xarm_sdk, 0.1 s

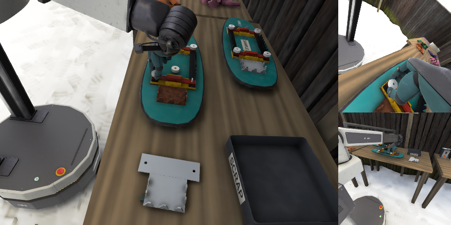R 643 -107 919, 1 0 -100, -35 94 -1, 19, tips 15 30 121, 24 63 123, 5 65 122, -8 28 64, -16 31 56. Base. Camera 684 -661 1338, 3 68 -73, 99 7 10
arm.set_servo_cartesian([642.8, -107.1, 919.0, -179.7, 0.7, -159.4])
arm.set_gripper_position(173)
arm.move_thumb(15.2, 29.7, 121.4)
arm.move_index(23.7, 62.8, 122.6)
arm.move_middle(5.4, 64.7, 122.3)
arm.move_ring(-7.6, 28.1, 64.4)
arm.move_little(-16.5, 31.4, 56.3)
base.move(0.0, 0.0, 0.0)

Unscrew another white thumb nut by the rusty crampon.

arm.set_servo_cartesian([642.9, -106.9, 919.0, -180.1, 0.0, -151.4])
arm.set_gripper_position(38)
arm.move_thumb(15.1, 42.2, 117.4)
arm.move_index(22.8, 56.8, 121.5)
arm.move_middle(5.5, 57.6, 119.7)
arm.move_ring(-7.9, 28.0, 64.0)
arm.move_little(-16.2, 31.2, 57.5)
base.move(0.0, 0.1, 0.0)
